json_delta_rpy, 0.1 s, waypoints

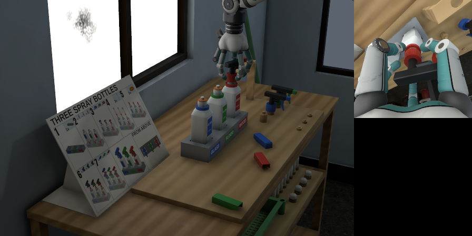R 677 -138 225, 0 0 -100, -100 2 0, 58, tips 0 -37 147, 35 -11 147, 22 30 146, -22 30 146, -35 -12 147. Base. Camera -51 1645 882, 43 -81 -40, -88 -47 1

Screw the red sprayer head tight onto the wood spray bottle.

{"arm": {"position": {"x": 0.0, "y": 0.0, "z": 20.0}, "rotation": {"roll": 0.0, "pitch": 0.0, "yaw": 0.2}, "thumb": {"thumb_x": 0.0, "thumb_y": -0.1, "thumb_z": 0.0}, "middle": {"middle_x": 0.0, "middle_y": 0.2, "middle_z": -0.1}, "ring": {"ring_x": -0.3, "ring_y": 0.2, "ring_z": -0.2}, "little": {"little_x": -0.2, "little_y": 0.1, "little_z": -0.1}}, "base": {"forward": 0.0, "left": -0.3, "turn_left": 0.0}}
